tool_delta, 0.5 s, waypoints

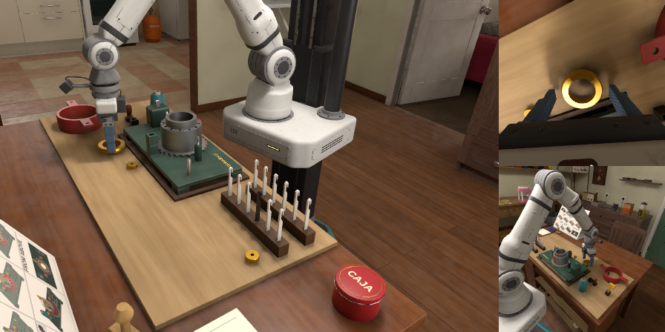R -334 483 956, -1 100 0, -29 0 96, 86. Camera 527, 3 49 87, 100 -5 0

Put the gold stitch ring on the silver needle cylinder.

R499500512500499500472
